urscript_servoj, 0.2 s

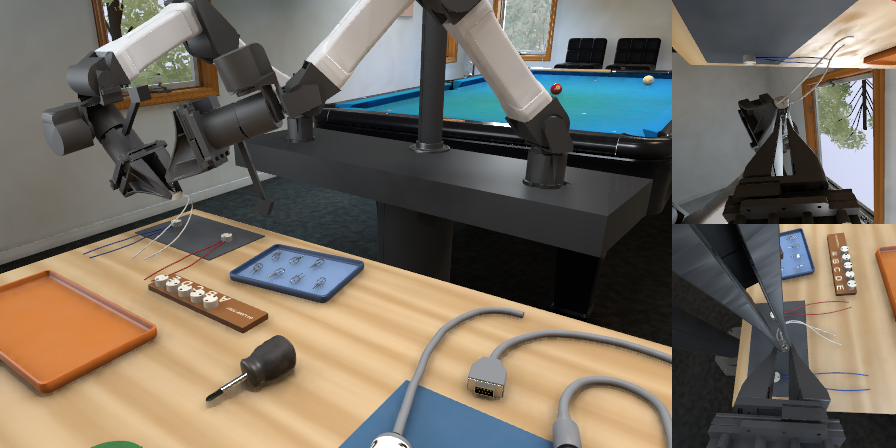R joints 5 60 56 71 46 95, 524 -107 78, -15 68 -72, 98 2 -18, 16. L joints 36 40 96 -26 70 -8, 522 -99 100, 51 -79 -33, 84 54 2, 8. Camera 930 628 315, -68 -64 -35, -68 73 -2
servoj([0.0921, 1.0401, 0.9688, 1.2479, 0.8097, 1.6654]) # right
rq_move(202) # right
servoj([0.6266, 0.7032, 1.6816, -0.4536, 1.2250, -0.1451]) # left
rq_move(229) # left

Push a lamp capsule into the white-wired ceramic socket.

servoj([0.0930, 1.0401, 0.9709, 1.2477, 0.8096, 1.6654]) # right
rq_move(236) # right
servoj([0.6265, 0.7033, 1.6817, -0.4469, 1.2250, -0.1462]) # left
rq_move(246) # left
